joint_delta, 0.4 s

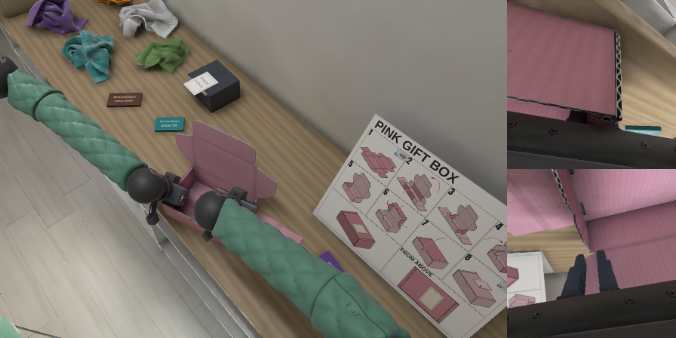R joints 95 46 -120 125 -146 61 -88, 721 -147 110, 63 10 -77, -15 99 0, 17. L joints 73 36 -102 120 -145 84 -78, 669 59 23, 51 8 -86, -15 99 0, 11. Torso joints 801. Base. Camera 310 -502 1037, 45 36 -82, 63 -78 0

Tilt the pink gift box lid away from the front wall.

R572448534455727513406483 L497497492498480500508497 T499 B500500500
